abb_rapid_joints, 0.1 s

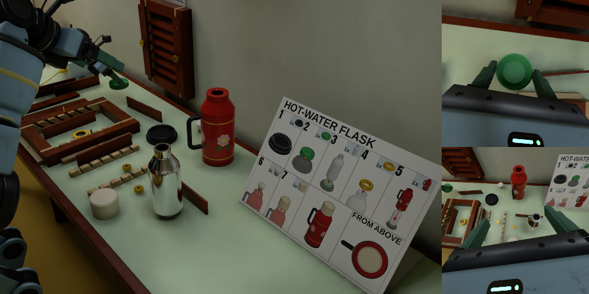R joints 62 88 21 135 -79 89 26, 373 -352 406, 74 19 -65, 35 -93 13, 110. L joints 84 45 -56 106 -138 81 50, 616 246 89, 58 -2 -81, -2 -100 1, 72. Torso joints 392. Base. Camera 121 -1189 740, 47 70 -54, 83 -56 0
T_ROB_R: MoveAbsJ [62.3,88.1,21.4,135.0,-78.5,88.6,25.5], vmax, fine, tool0;
T_ROB_R: g_MoveTo 110.0;
T_ROB_L: MoveAbsJ [83.7,44.6,-55.9,106.1,-138.0,80.5,49.8], vmax, fine, tool0;
T_ROB_L: g_MoveTo 71.6;
Set_torso [392.2];
Set_base [0.0,0.0,0.0];

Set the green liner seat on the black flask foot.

T_ROB_R: MoveAbsJ [62.2,87.9,21.4,135.1,-78.6,88.7,25.5], vmax, fine, tool0;
T_ROB_L: MoveAbsJ [86.7,37.9,-57.3,105.7,-138.2,83.9,49.2], vmax, fine, tool0;
T_ROB_L: g_MoveTo 67.2;
Set_base [-0.2,-0.1,0.0];
